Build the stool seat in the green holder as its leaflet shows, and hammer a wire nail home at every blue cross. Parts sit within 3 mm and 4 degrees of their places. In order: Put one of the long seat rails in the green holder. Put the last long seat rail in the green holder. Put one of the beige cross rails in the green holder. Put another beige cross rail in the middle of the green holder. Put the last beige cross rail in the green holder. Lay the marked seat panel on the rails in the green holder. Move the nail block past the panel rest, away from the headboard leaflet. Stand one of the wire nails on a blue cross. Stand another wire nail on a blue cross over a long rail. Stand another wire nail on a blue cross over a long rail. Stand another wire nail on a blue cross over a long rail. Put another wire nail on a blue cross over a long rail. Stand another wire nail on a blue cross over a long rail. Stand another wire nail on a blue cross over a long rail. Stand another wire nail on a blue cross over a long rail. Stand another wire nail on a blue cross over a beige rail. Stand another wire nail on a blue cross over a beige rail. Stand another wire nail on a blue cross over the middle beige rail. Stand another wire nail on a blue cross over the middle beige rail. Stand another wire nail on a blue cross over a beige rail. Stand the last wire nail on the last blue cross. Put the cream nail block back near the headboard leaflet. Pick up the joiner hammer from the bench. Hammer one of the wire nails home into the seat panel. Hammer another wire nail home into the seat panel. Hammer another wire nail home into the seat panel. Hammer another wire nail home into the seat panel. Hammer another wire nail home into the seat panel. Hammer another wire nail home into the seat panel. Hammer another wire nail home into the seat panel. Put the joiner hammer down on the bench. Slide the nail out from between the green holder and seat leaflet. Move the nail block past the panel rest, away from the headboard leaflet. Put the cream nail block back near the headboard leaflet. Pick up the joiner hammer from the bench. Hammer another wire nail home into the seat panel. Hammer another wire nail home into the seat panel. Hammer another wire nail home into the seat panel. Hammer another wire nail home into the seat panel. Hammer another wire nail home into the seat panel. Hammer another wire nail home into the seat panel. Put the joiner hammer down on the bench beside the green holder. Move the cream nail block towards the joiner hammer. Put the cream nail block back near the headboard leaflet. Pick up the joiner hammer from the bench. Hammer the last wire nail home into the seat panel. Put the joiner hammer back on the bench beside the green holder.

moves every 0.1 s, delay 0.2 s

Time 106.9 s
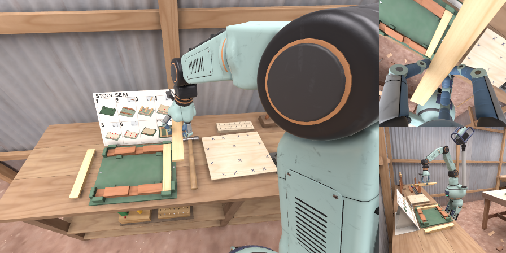C548 R489618354488599498599512509034t500465646i513516642m487516642e533516286 E495548

B500532500
B500531500
B500530500
B500528499
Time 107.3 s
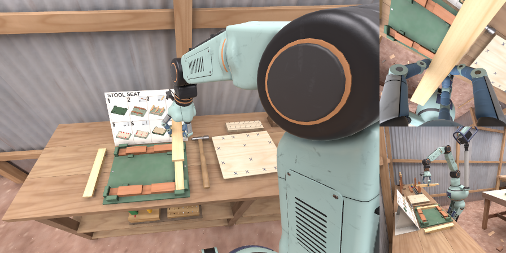C548 R489618354488599498599512509034t500465646i513516642m487516642e533516286 E495548

B500527499
B500526500
B499525500
B499524500
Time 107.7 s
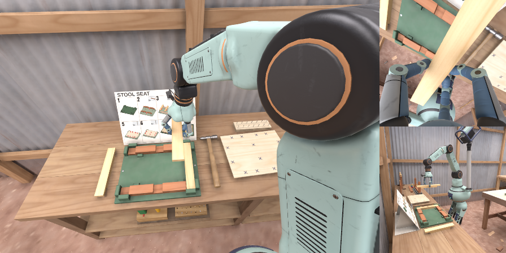C548 R489618354488599498599512509034t500465646i513516642m487516642e532516286 E495548

B500522500
B500520500
B500519500
B500518500
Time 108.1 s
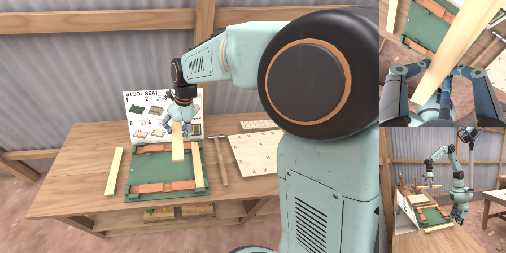C548 R489617354488599499599512509034t500465646i513516642m487516642e533516286 E495548

B500516500
B500514500
B500512500
B500510500
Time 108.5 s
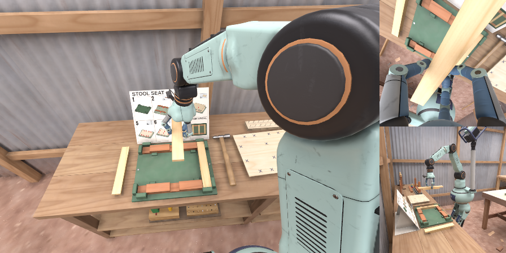C548 R489618354488599498599512509034t500465646i513516642m487516642e533516286 E495548

B500509500
B500508500
B500506500
B500504500
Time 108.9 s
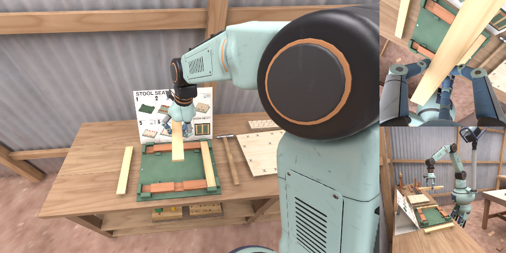C548 R489618354488599498599512509034t500465646i513516642m487516642e533516286 E495548

hold
hold
hold
R500510499500499500500
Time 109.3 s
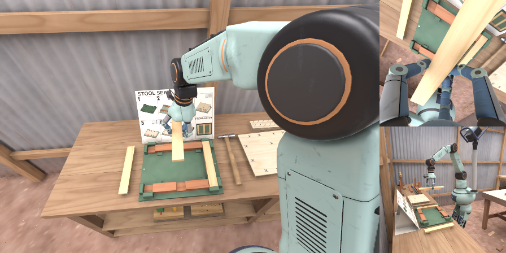C548 R489618354488599498599512509034t500465646i513516642m487516642e533516286 E495548

R499523499
R499537500
R500547500
R501554500
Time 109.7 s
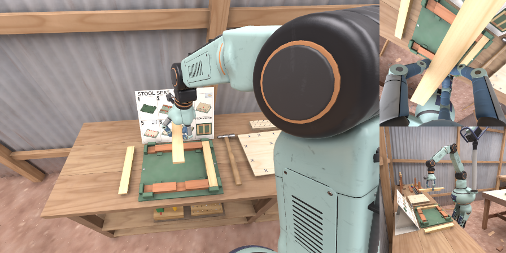C548 R489622353488599498599512510034t500465646i513516642m487516642e532518288 E495548

R500557500
R500558500501500500500
R500558499
R500553500
